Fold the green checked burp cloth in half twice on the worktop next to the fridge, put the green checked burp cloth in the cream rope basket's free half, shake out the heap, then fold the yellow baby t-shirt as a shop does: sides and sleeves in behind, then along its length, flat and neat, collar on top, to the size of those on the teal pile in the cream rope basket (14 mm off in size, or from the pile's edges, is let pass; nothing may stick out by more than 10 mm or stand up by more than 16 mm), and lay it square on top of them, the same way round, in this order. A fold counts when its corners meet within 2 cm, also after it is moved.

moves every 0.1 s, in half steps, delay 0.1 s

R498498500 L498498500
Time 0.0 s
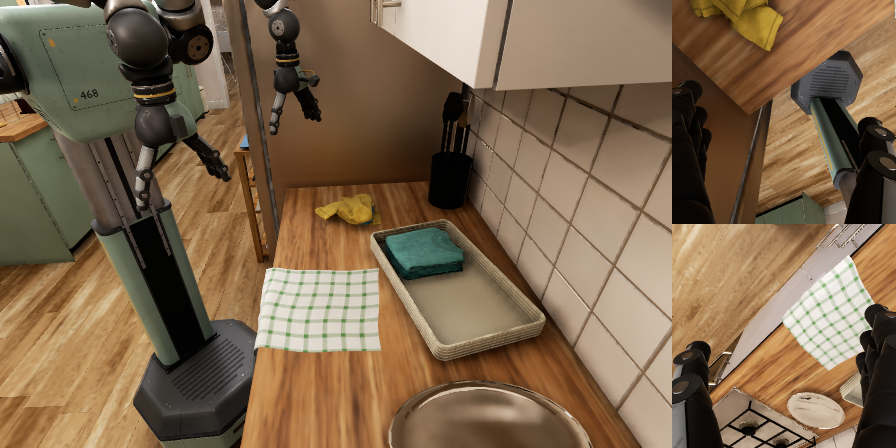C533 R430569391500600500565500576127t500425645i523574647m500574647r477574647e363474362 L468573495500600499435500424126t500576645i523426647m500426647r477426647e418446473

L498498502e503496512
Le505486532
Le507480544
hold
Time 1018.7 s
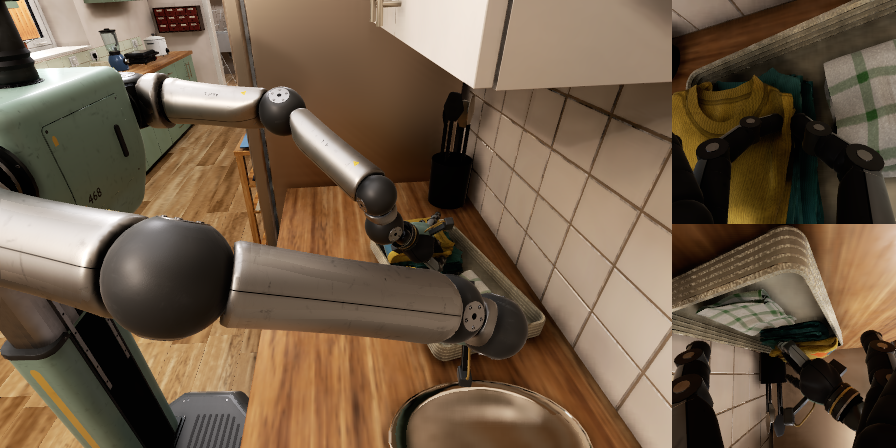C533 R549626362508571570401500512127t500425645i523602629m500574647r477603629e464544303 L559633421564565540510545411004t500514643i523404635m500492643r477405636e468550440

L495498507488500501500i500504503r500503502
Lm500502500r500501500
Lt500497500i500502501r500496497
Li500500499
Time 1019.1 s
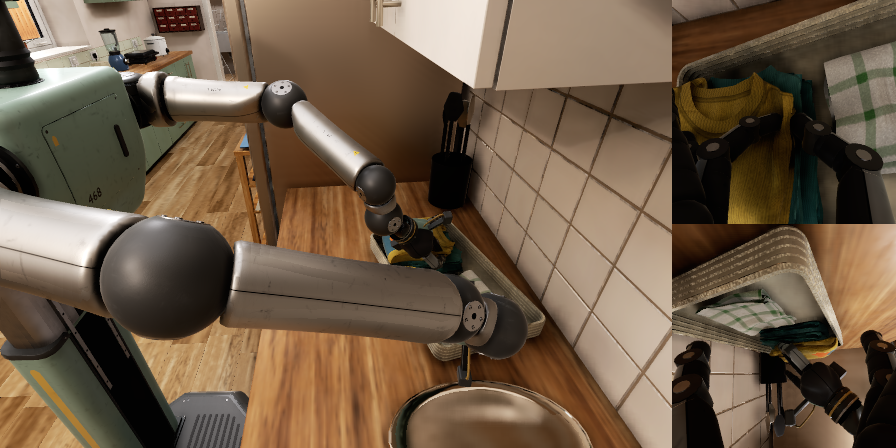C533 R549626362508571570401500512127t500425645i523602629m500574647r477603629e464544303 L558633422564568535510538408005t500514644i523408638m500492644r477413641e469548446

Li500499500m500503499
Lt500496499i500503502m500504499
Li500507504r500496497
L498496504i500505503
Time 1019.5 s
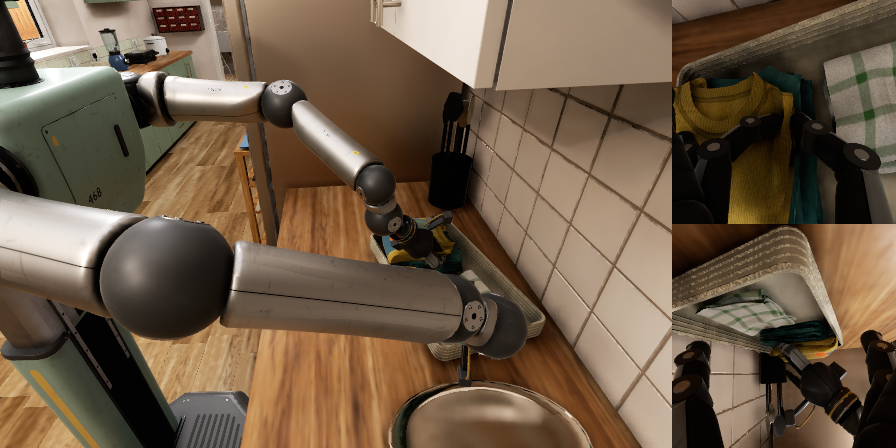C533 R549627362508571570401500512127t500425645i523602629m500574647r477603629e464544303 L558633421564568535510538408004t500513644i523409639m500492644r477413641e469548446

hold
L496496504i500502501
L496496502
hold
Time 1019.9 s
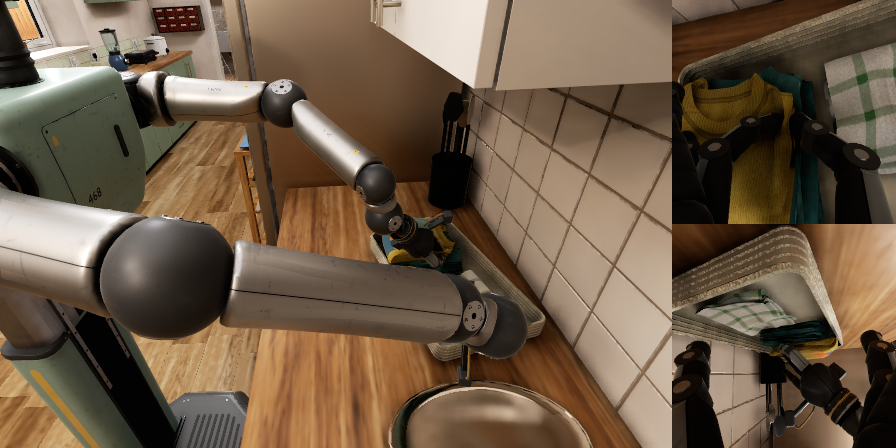C533 R549627362508571570401500512127t500425645i523602629m500574647r477603629e464544303 L558633422564568535510538408003t500513644i523415642m500492645r477414642e469548446

Lt500496499m500505499
Li500502501
Lt500495498i500503501m500505498r500496497
Lm500506498r500497498
Lt500494498i500503501
Li500503501m500507498
Lm500507497r500497498
Lt500493498i500502501m500508497
L498496502t500493497
L498494502m500509496
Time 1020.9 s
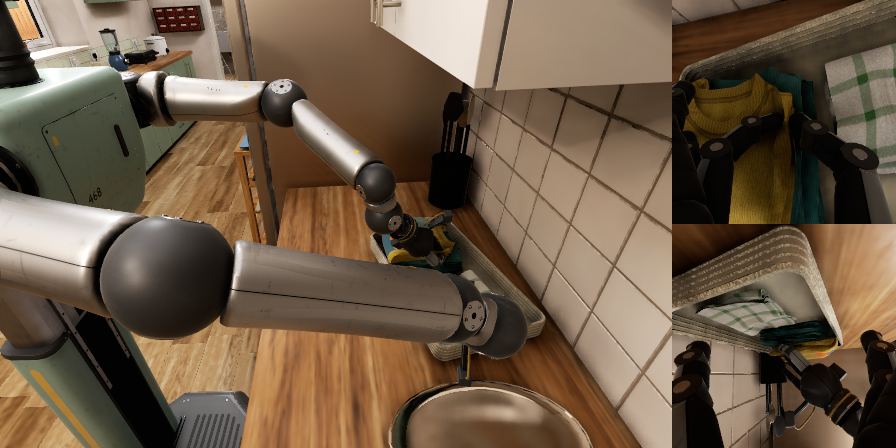C533 R549626362508571570401500512127t500425645i523602629m500574647r477603629e464544303 L558632422564568535510538408002t500513645i523422644m500492645r477414642e469548446

L498492500t500492497
L500494500498500498500m500510496
L502496500498498498500
L502496502498496498500
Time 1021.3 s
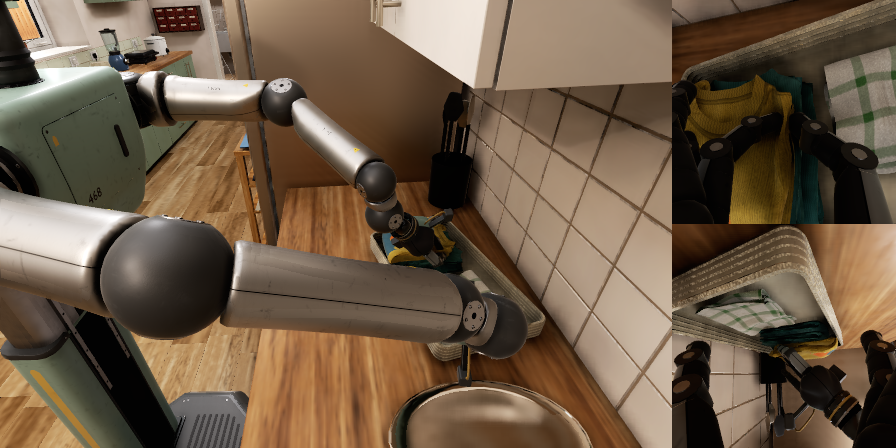C533 R549626362508571570401500512127t500425645i523602629m500574647r477603629e464544303 L559631421564568535510538408002t500512645i523422645m500492645r477414642e469547446

L502498502498496498500t500491496m500511495
L502498502498498496500
L502498500498498496500m500512495
L502498502498496498500
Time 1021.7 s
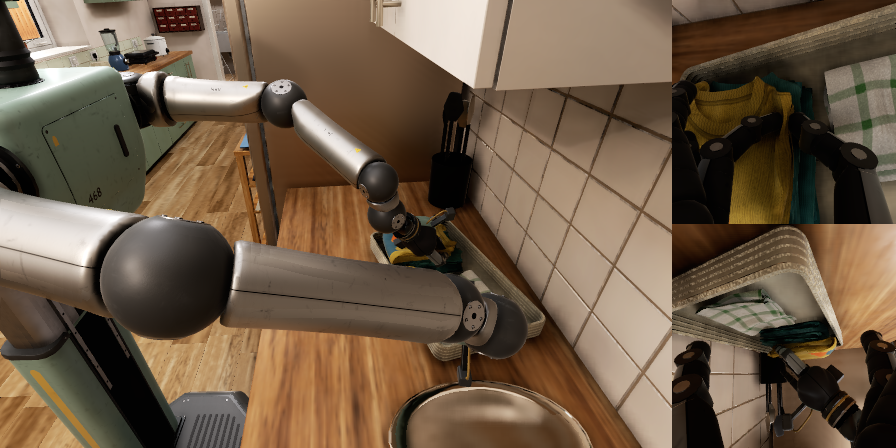C533 R549627362508571570401500512127t500425645i523602629m500574647r477603629e464544303 L560631421564568535513536408002t500512645i523422645m500492645r477413642e469548445

L504498502498496498500t500490496
L504496502498496498500m500513494
L504496502498498498500
L502498502498498498500m500514494
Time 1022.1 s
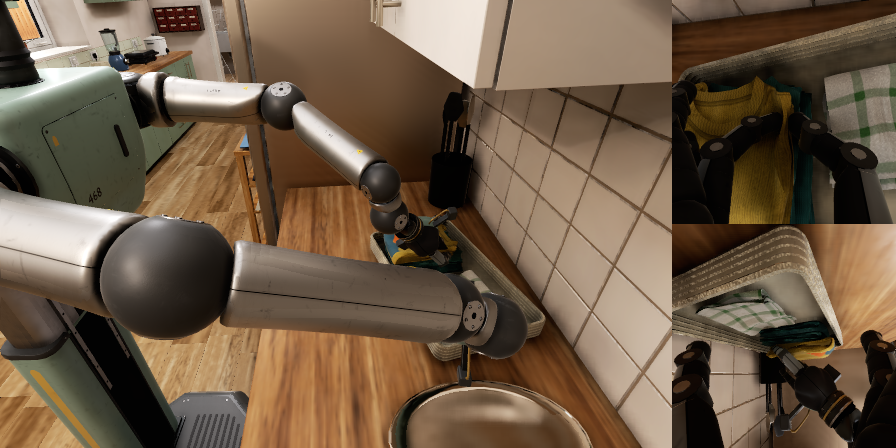C533 R549626362508571570401500512127t500425645i523602629m500574647r477603629e464544303 L561631421564568536516534407002t500512645i523422645m500492645r477413642e469549444

L502498502498498498500
L500498502t500489495
L498498502500500498500m500515493
hold
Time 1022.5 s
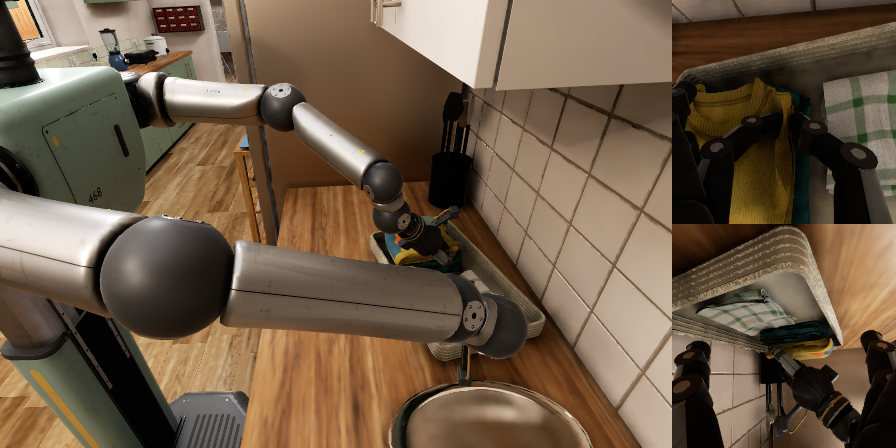C533 R549626362508571570401500512127t500425645i523602629m500574647r477603629e464544303 L562631421564568536518533407002t500512645i523422645m500492645r477413642e469549443

Lt500488495
Lm500516493
Lm500516492
hold
L498498502m500517492
hold
L500498502
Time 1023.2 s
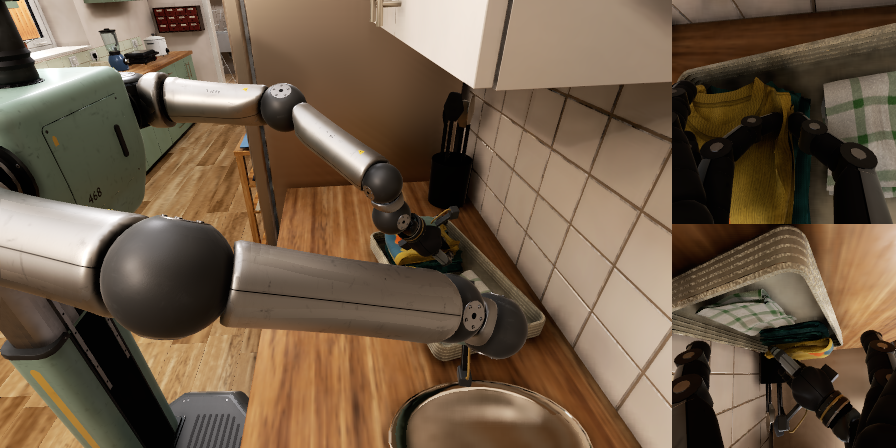C533 R549626362508571570401500512127t500425645i523602629m500574647r477603629e464544303 L563631421565567536518533407002t500512645i523422645m500492645r477413641e469549443

L500498502500500498500
L500498502
L502498502500500498500
L502498502500500498500
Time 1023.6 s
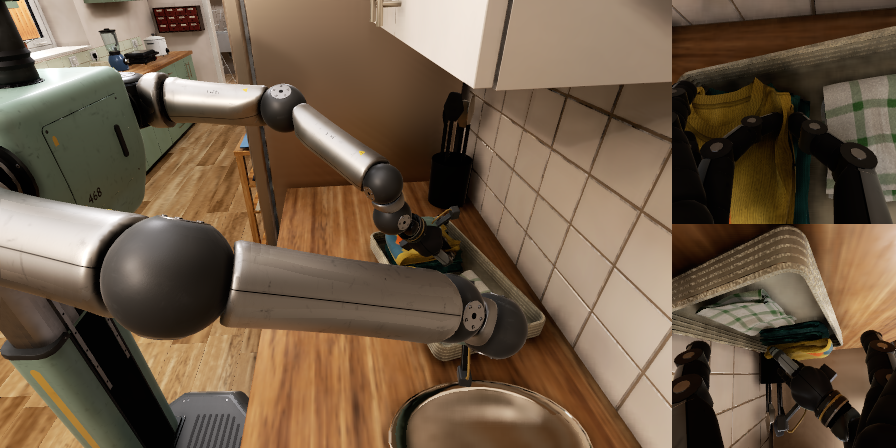C533 R549626362508571570401500512127t500425645i523602629m500574647r477603629e464544303 L563631421565567536518533407002t500512645i523422645m500492645r477413641e469550443

L502500502500500498500
L502498502500500496500
L502498500
L502498502502502498500
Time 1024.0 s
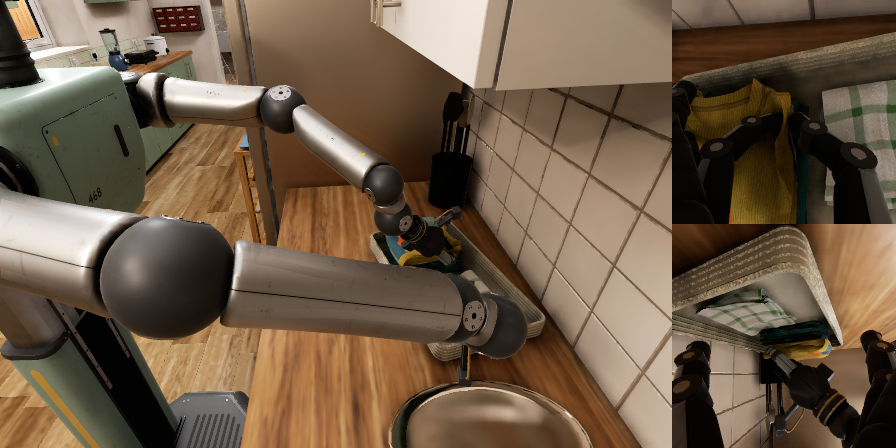C533 R549627362508571570401500512127t500425645i523602629m500574647r477603629e464544303 L564631421566565536519533407002t500512645i523422645m500492645r477413641e468550442

L502498502502502498500
hold
L500498502500500498500
hold
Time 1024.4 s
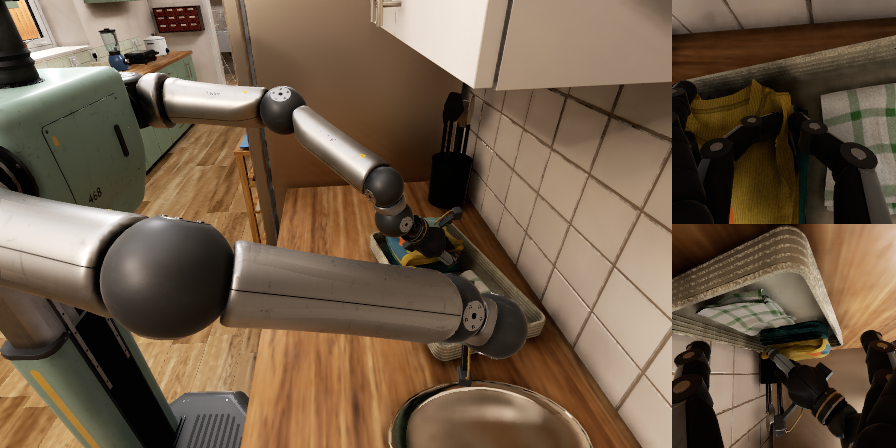C533 R549626362508571570401500512127t500425645i523602629m500574647r477603629e464544303 L566631421568564536518533407002t500512645i523422645m500492645r477413641e468551442

hold
L498498502
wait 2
L496498502508500499500m500515493
L496500500516502498500
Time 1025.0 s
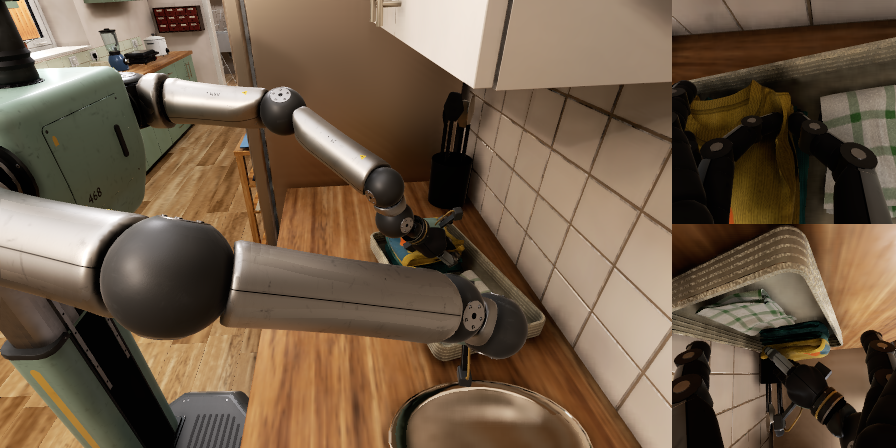C533 R549626362508571570401500512127t500425645i523602629m500574647r477603629e464544303 L566631421568564537519534408002t500512645i523422645m500492645r477413641e468551441

L496500498520504498500m500516492
L496500498520502500500
L494502499520502500500m500517492
L494500501518502498500t500489495m500515493
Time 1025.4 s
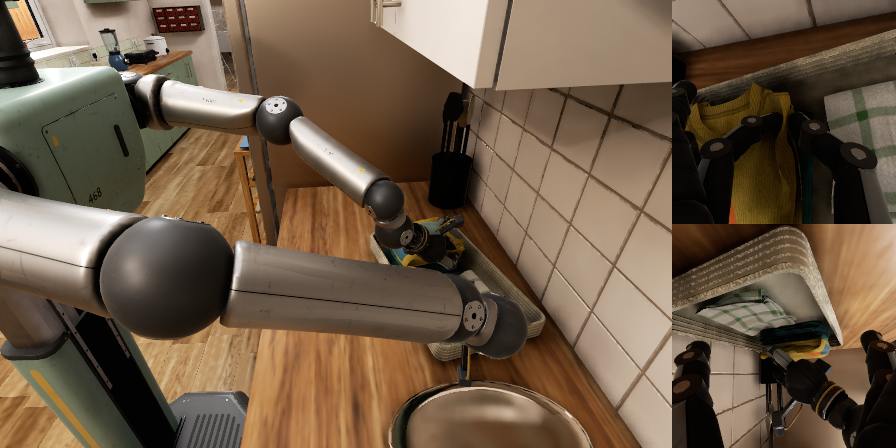C533 R549627362508571570401500512127t500425645i523602629m500574647r477603629e464544303 L566632421569557544517546413002t500512645i523422645m500492645r477413641e467554434

L496498504514502498500t500491496m500512495
L496498504510502499500t500492496m500511495
L494496503508502499500t500494498i500494497m500508497r500496497e495516492
L494494505508502499500t500499499i500483491m500501499r500492494e495518494
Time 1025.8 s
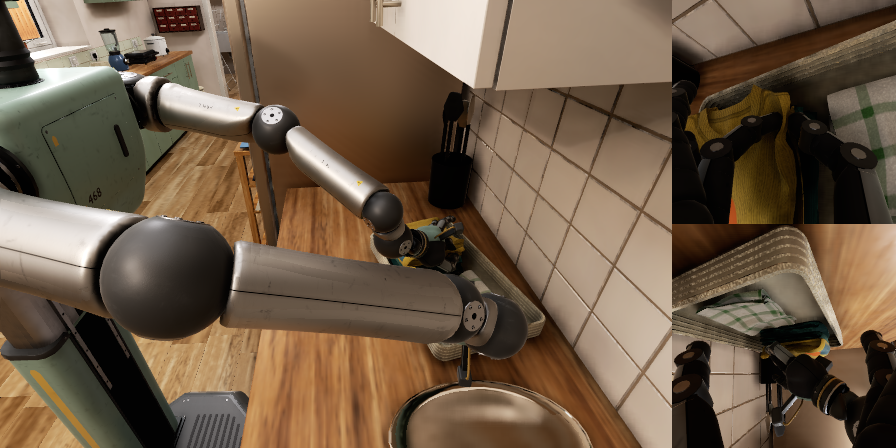C533 R549626362508571570401500512127t500425645i523602629m500574647r477603629e464544303 L566632421570552549516555418002t500512645i523422645m500492645r477413641e466557429

L497496506506500499500t500503500i500480489m500495501r500486489
L496496502506502499500t500502500i500484489m500496501
L494494503508502499500t500505500i500491493m500492501
L494494505508502499500t500503500m500497500
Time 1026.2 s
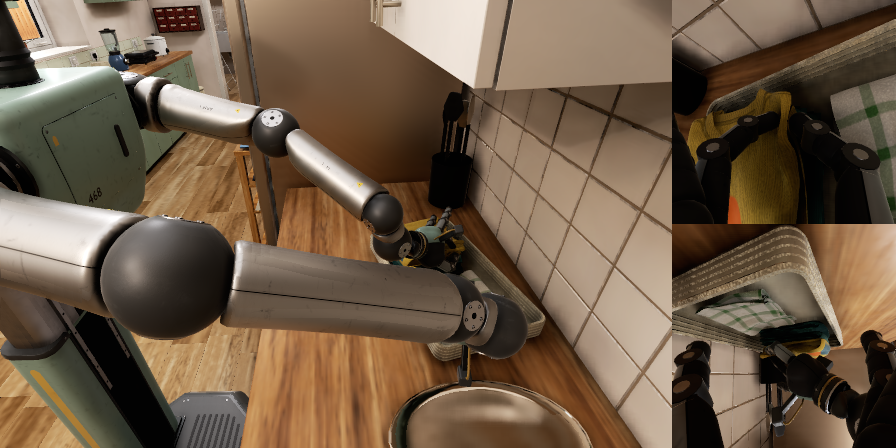C533 R549627362508571570401500512127t500425645i523602629m500574647r477603629e464544303 L566631421571549551515559421008t500514645i523403634m500488646r477405635e465558429

L496496504506502499500t500505500m500495500r500494495
L496496504506500499500t500502500i500496496m500499500r500494495
L496496502504500500500t500504500m500496500r500496496
L496496498502500500500t500502500m500498500r500497497
